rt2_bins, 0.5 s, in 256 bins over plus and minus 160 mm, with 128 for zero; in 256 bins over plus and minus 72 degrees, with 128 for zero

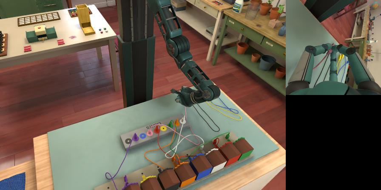R 366 75 928, -80 22 -56, -6 89 45, 4, tips 0 -14 152, 3 2 150, -12 7 152. Base. Camera 1028 -444 1708, -66 28 -70, 39 92 0

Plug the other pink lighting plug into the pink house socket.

0 204 105 175 123 106 123 255 128 128 128 128 128 128 128 128 128 128 128 128
